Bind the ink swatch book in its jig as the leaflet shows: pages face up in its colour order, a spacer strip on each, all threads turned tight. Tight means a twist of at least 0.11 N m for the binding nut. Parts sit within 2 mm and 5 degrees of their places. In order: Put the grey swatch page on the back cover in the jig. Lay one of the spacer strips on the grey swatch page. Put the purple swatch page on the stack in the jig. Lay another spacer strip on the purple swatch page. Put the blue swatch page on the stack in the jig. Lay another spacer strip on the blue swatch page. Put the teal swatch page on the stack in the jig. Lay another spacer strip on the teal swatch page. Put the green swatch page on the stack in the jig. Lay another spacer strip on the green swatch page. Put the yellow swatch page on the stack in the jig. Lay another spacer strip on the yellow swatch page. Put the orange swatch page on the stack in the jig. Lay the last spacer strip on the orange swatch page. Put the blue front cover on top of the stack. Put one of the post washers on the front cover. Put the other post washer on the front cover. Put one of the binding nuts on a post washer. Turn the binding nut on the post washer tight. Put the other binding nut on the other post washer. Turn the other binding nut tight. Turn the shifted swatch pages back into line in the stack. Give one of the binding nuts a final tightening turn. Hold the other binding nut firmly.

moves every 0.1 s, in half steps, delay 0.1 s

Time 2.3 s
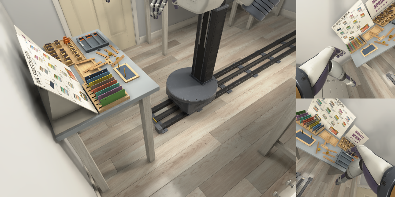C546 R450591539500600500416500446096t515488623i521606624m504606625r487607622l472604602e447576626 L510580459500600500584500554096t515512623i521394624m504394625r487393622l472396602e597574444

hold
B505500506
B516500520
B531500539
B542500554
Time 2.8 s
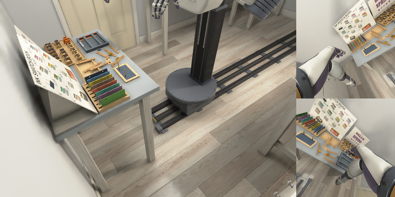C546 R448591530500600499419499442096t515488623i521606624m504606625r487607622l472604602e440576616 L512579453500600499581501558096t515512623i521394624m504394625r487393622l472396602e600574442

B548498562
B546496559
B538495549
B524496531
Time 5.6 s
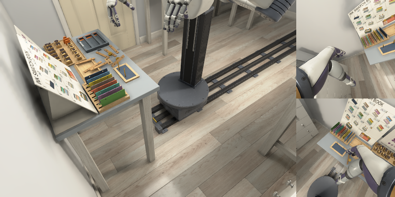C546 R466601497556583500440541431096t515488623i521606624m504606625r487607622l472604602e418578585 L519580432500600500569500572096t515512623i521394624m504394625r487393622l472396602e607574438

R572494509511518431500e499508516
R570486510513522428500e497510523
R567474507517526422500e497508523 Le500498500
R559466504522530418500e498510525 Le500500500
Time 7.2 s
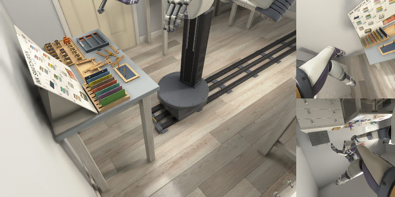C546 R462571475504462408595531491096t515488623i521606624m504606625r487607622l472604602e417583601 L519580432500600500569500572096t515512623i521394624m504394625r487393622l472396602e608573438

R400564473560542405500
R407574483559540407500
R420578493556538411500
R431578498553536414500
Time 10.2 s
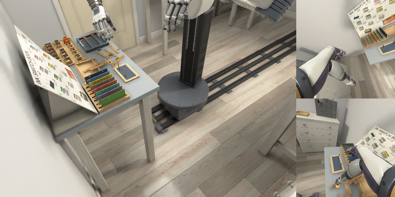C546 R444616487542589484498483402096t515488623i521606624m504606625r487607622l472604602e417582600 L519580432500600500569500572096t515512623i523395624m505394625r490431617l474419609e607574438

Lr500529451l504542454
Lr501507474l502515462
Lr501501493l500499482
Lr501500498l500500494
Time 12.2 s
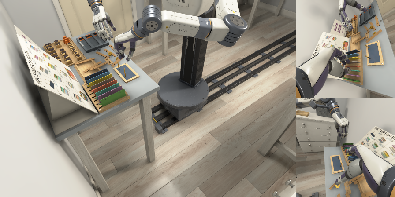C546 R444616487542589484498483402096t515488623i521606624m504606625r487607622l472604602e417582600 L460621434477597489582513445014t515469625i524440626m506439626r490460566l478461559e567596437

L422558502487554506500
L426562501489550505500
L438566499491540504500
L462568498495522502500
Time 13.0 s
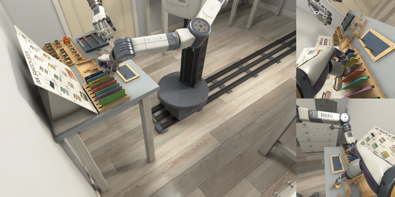C546 R445616487542589484498483402096t515488623i521606624m504606625r487607622l472604602e417582600 L443640434469595492555510417012t515467625i524440626m506439626r490460566l478461559e542602447

hold
Rt500510501i500490501m500489500r500489500l500492504 L499514498
Rt500512501i500488501m500488500r500488500l500491505 L499528498
Ri500489500m500488500r500489500 L500534500
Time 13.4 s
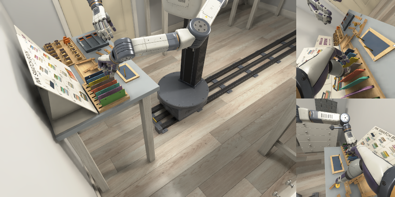C546 R444616487542589483498483402085t515496624i521596626m504597625r488598622l472598606e417582600 L443643434469595491555510417012t515467625i524440626m506439626r490460566l478461559e542603448

Rt500505500m500495500l500498501 L500526500498500501500
Rt500505500i500498500m500499500r500497500l501497501 L500516500
Rt500502500m500499500
hold
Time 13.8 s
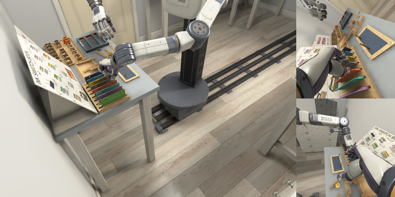C546 R444616487542589484498483402075t515502624i521592625m504593625r488593622l472594607e417582600 L443647434469595491555510417012t515467625i524440626m506439626r490460566l478461559e542605448

hold
Rm500499500 Lt500494500i500506500m500506500
hold
Lt500494500i500507500m500506500
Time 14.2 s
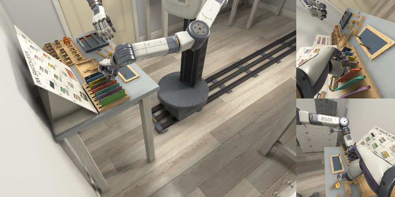C546 R444616487542589483498483402074t515502624i521591625m504592625r488592622l473593608e417582600 L443647434469595491555510417004t515463625i524444626m506444626r490460566l478461559e542605448

Lt500494500i500505500m500506500
Lt500496499i499504499m500503499
Lt501490496i498506497m500504497r500500497l501499498
Lt501484493i498507496m500506495
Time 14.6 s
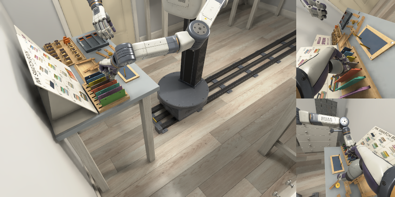C546 R444616487542589483498483402074t515502624i521591625m504591625r488592622l473593608e417582600 L443647434469595491555510417000t515460625i524448626m506447626r490460566l478461559e542605448

Lt502483493i498507497m500507496r500500497l501499497
Li498508497r500500497
R503500479499500498500 L500484500r500500497l500500498e502486495
R510498440500500496500 L500454500r500500497l500500498
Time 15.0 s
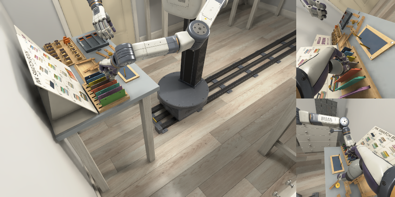C546 R444616486542589483498483402074t515502624i521591625m504591625r488592622l473593608e417582599 L443646434469595491555510417000t515459624i524448626m507447625r490460562l479460556e542604448

R518498408499500494500 L499428498r500500497l500500498
R521498396499500494500e508500397 L501422497
R516498418499500494500 L506426504511502500500t502486495r500499497l500499498
R508498459 L514432511527502501500
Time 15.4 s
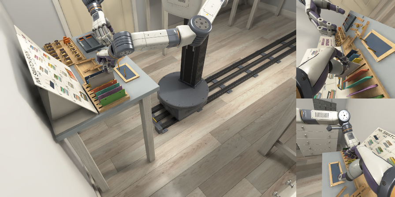C546 R448615467546587484498483401074t515502624i521591625m504591625r488592622l473593608e419582581 L443631434469595493554512417000t515459624i524448626m507446625r490460559l478460553e542597446

R500498491 L524450518540504501500
L530470522552506503500t502485494r500499498l500499498
R500500500 L532488523558506502500
L532496523561506503500
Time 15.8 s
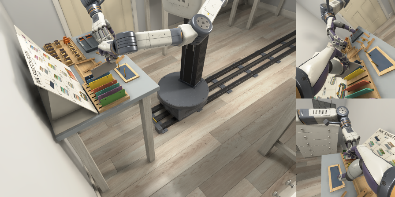C546 R449615466547587483497483402074t515502624i521591625m504591625r488592622l473593608e419582580 L448623440467591525551540424000t515459624i524448626m507447625r490458556l478458551e542600447

L531496525558506502500r500498499
L532496527558506502500
L532496527558506502500
L532498527561506503500e516550510
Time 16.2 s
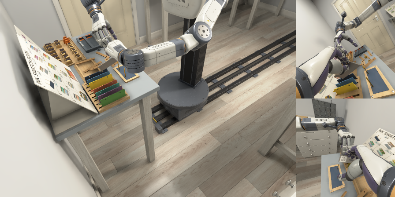C546 R449615466547587483497483402074t515502624i521591625m504591625r488592622l473593608e419583580 L455622446467572561547569445000t515459624i524448626m507447625r490457555l478458550e544609448

L530498528561506503500
L531498530558506502500
L531498530558506502500e519576531
L532498532559506504500e516586545
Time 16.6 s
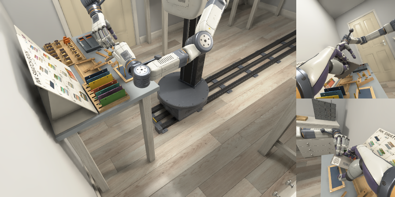C546 R449615466547587483497483402074t515502624i521591625m504591625r488592622l473593608e419583580 L461620453469540586544587476000t515459624i524448626m507447625r490457555l478458550e548621452

L524500524547504503500e511572543
L512500512525502502500
L503500503
hold
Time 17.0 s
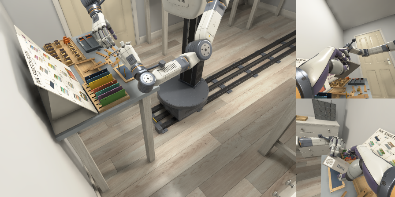C546 R449615466547587483497483402074t515502624i521591625m504591625r488592622l473593608e419583580 L465619457470520593542591494000t515459624i524448626m507447625r490457555l478458550e550631458

hold
hold
R510524493489500496500
R518546487482500490500
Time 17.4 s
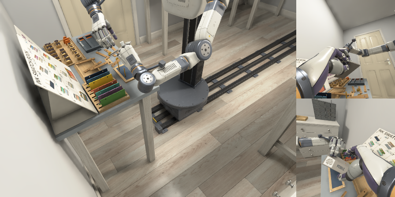C546 R449616465547586481497480402074t515502624i521591625m504591625r488592622l473593608e419584580 L465619457470520593542591494000t515459624i524448626m507447625r490457555l478458550e550631458

R523554487485500491500
R519540489
R515522493
hold
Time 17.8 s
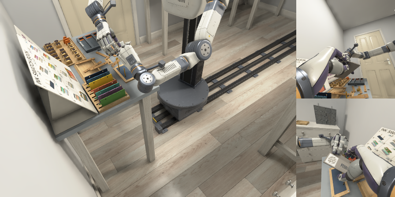C546 R453625463551583476496474404074t515502624i521591625m504591625r488592622l473593608e419592580 L465619457470521593542591494000t515459624i524448626m507447625r490457555l478458550e550631458

R500500500
hold
hold
hold
Rt500513500i500488500m500488500r500488500l500490502
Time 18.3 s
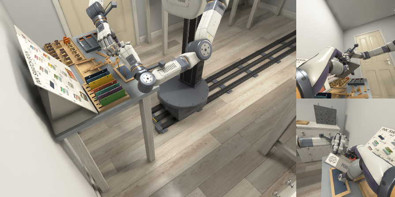C546 R453625463551583476496474404074t515502624i521591625m504591625r488592622l473593608e419592580 L465619457470521593542591494000t515459624i524448626m507447625r490457555l478458550e550631458

hold
Rt500512500i500488500m500488500r500488500l500492501
Rt500503500i500499500m500500499r500495500l500495500
Rt500505500i500499500r500499500
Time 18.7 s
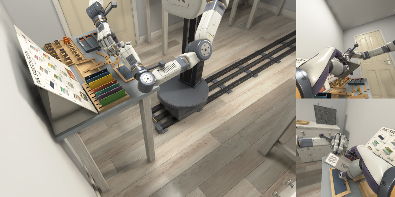C546 R453625463551583476496474404055t515511624i521581625m504581626r488580622l473583609e419592580 L465619457470521593542591494000t515459624i524448626m507447625r490457555l478458550e550631458

hold
Rt499507499i500498499m500498500l500498500
Ri500497500
hold
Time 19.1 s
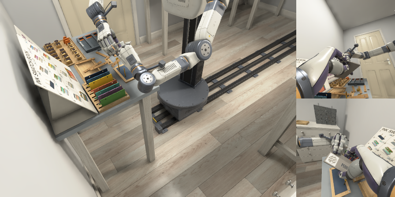C546 R453625463550583476496474404055t515512624i521582625m504582625r487581622l473579609e419592580 L465619457470520593542591494000t515459624i524448626m507447625r490457555l478458550e550631458

Rt500506500r500499500
hold
Lt502493498i499504499m499504499
Lt500499500i500501500m500501500
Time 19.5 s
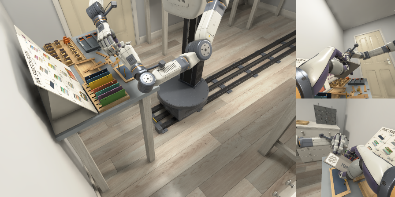C546 R453625463550583476496474404055t515512624i521582626m504582625r487581622l473579609e419592580 L465619457470521593542591494000t516459624i524447626m507446625r490457555l478458550e550631458

Lt500502500i500498500m500498500
Lt500504499i500496499m500496499
Lt500507499i500489500m500493499r500501502l500501501
Lt500507500i500493500m500494500r500504504l501502505
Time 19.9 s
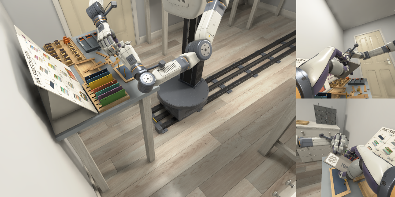C546 R453625463551583476496474404055t515512624i521582626m504582625r487581622l473579609e419592580 L465619457470521593542591494006t515463624i524443625m507442625r490457556l478458551e550631458

Lt500504501m500497501r500501505l500501504
Lr500501503l501502504
Li499501500r499499505l501501504
Ll501501504
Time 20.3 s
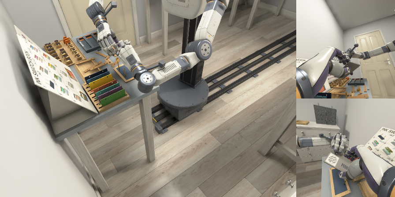C546 R453625463551583476496474404055t515512624i521582626m504582625r487581622l473579609e419592580 L465619457470521593542591494014t515468625i524439626m507439626r490459561l479461556e550631458

L503498488
L511492466r500500502
L516488442497500499500l500500501
L518488428491500500500
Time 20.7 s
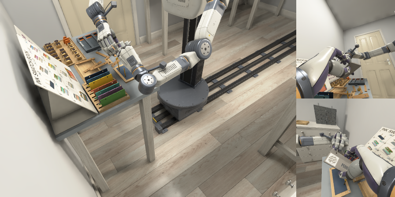C546 R453625463550583476496474404055t515512624i521582626m504582625r487581622l473579609e419592580 L466618451470521593542590493013t515467625i523439626m507439626r490459565l479461559e548627456

R500500500500502500500 L514488424485500500500r500501501
R502504499506514504500e497462499 L507492438476498500500
R504506500515526509500 L502496466478498499500e438390493
R507504501515528509500 L502498490e461436502
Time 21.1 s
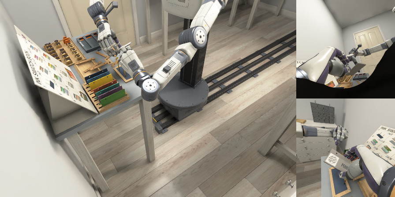C546 R453626463546585475488478403055t515512624i521582626m504582625r487581622l473579609e419585579 L468617438468533589542589482013t515467625i523439626m507439626r490460566l479461560e537606452

R505502502509518505500
hold
hold
hold
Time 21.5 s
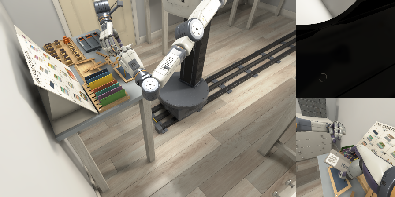C546 R454626463542587475481482404055t515512624i521582626m504582625r487581622l473579609e419579579 L468617438469534589542589481013t515467625i523439626m507439626r490460566l479461560e535603452

L500500500499500498500
R502500499501500502500
R503502501503506503500 L503498497491500500500e530528489
R503504501509514505500 L507498497480498500500
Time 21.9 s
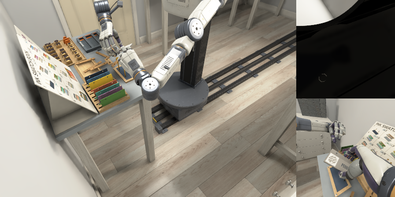C546 R454626463541588475480482404055t515512624i521582626m504582625r487581622l473579609e419578578 L468617438469536588543588479013t515467625i523439626m507439626r490460566l479461560e537604451

R504504500511520506500e503490488 L515498495475498498500
R508504499512522508500 L515494495473498499500
R507508501513526509500 L513494494469496499500
R504510500518536511500t501506500 L515498493457494498500
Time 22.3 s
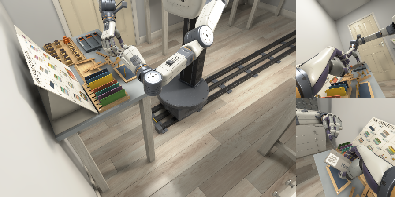C546 R455628464533592477466489407055t515512624i521582626m504582625r487581622l473579609e420576575 L471617437468553578544582463013t515467625i523439626m507439626r490460566l479461560e548610447

R508512499524544513500 L515500484446494498500
R512512497524546515500e525468438 L505502473440496499500
R510512498524548515500e530468431 L487510462442494498500
R508516499524548515500e538470424 L470518452442494498500
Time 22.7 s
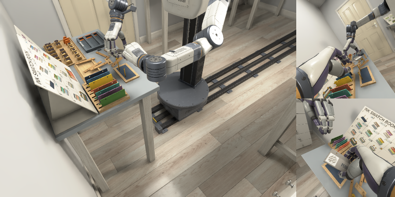C546 R456630463517597484439498421055t516512625i521582626m504582625r487581622l473579609e425570564 L472619431467580551548560436013t515467625i523439626m507439626r490460566l479461560e554606443

R506522499524546515500 L459524444442494498500
R508532499524542513500 L456528441441494496500
R506540499518532510500 L455528439441494496500
R504546500511516506500 L453528440439494497500
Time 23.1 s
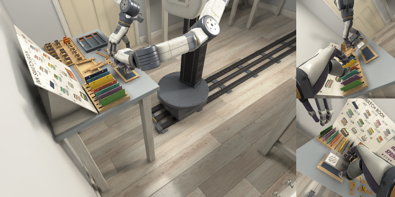C546 R457636464505600496419502442055t516512625i521582626m504582625r487581622l473579609e432569550 L464625417468594514552529420013t515467625i523439626m507439626r490460566l479461560e546595444

R500538500 L461524452451496498500
R500522500 L477514473471498500500
R500506500
hold
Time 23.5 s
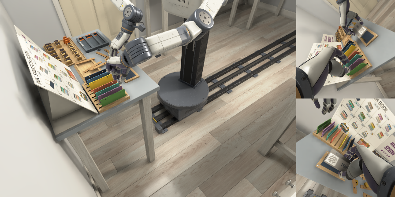C546 R457641464504600498417502444055t516512625i521582626m504582625r487581622l473579609e433571548 L458628410469595491554510416013t515467625i523439626m507439626r490460566l479461560e542592445

hold
R498504501
R497508499499498498500
R497512499
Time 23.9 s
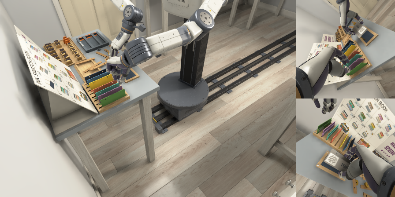C546 R456642464504600498418502443055t516512625i521582626m504582625r487581622l473579609e433572548 L458628410469595491554510416013t515467625i523439626m507439626r490460566l479461560e543592445

R499510498499498498500
R500510500t499506500
R500508500
R500508500
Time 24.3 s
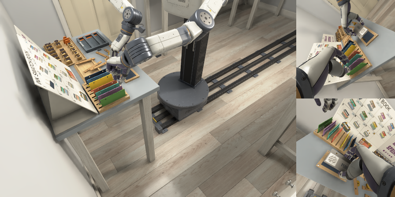C546 R456644464505600497418503443055t515512625i521582626m504582625r487581622l473579609e433573549 L459628410469595491554510416013t515467625i523439626m507439626r490460566l479461560e543592445

R500506500
R500504500
hold
hold
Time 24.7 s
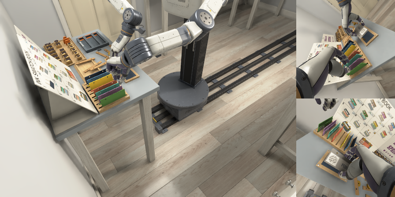C546 R456645464505600497418503443055t515512625i521582626m504582625r487581622l473579609e433574549 L459628410469595491554510416013t515467625i523439626m507439626r490460566l479461560e543592445

R500492500e502490499
R500486500e501484502
R502486499
hold
hold
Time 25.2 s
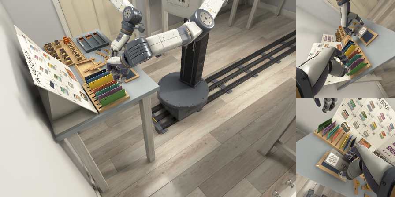C546 R456643464505600497418503443055t515512625i521582626m504582625r487581622l473579609e433572549 L459628410469595491554510416013t515467625i523439626m507439626r490460566l479461560e543592445

hold
R499502498503502503500
R499504498509502505500
R499506498509502505500
R500506500
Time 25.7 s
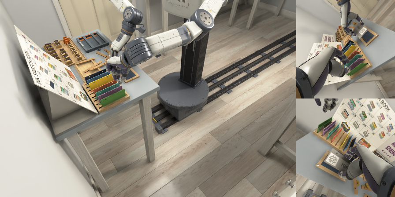C546 R456644463503600501418503444055t515512625i521582626m504582625r487581622l473579609e435572546 L458628410469595491554510416013t515467625i523439626m507439626r490460566l479461560e543592445

R500508500
R498508501
hold
hold
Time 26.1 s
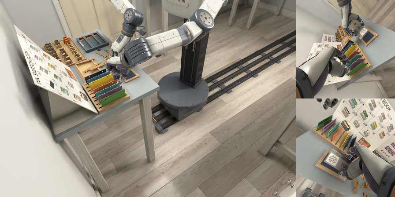C546 R456645463503600502417503444055t515512625i521582626m504582625r487581622l473579609e435572546 L458628410469595491554510416013t515467625i523439626m507439626r490460566l479461560e543592445

hold
R500512500t500507499
R500526500
R500536500i500496499
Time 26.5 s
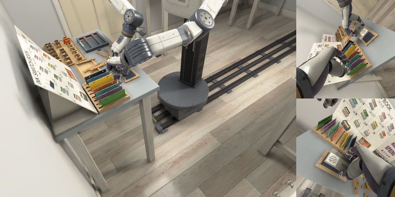C546 R456648464503600502417503444055t515512624i521582626m504582625r487581622l473579609e435574546 L459628410469595491554510416013t515467625i523439626m507439626r490460566l479461560e543592445

R500536500
R500538500
R501536502e504514494
R500524500
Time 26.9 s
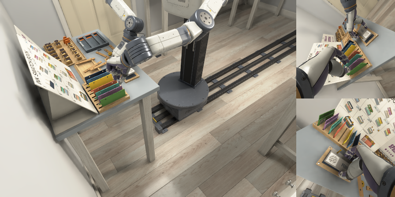C546 R456655464503600502417503444055t515512624i521582625m504582625r487581622l473579609e435578545 L458628410469595491554510416013t515467625i523439626m507439626r490460566l479461560e543592445

hold
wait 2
Rt500504500i500498500m500499500
Rt501500500i500499500m500499500r500499500
Rt500498500i500502500m500502500r500502500l500502500
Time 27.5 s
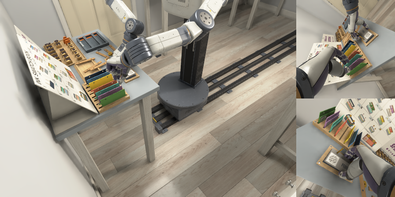C546 R456656463503600502417503444055t515512624i521582625m504582625r487581622l473579609e436578544 L459628410469595491554510416013t515467625i523439626m507439626r490460566l479461560e543592445

Rt500496500i500504500m500505500r500505500l500505500
Rt500490500i500510500m500510500r500511500l500512499
Rt500492500i500508500m500507500
Rm500504500
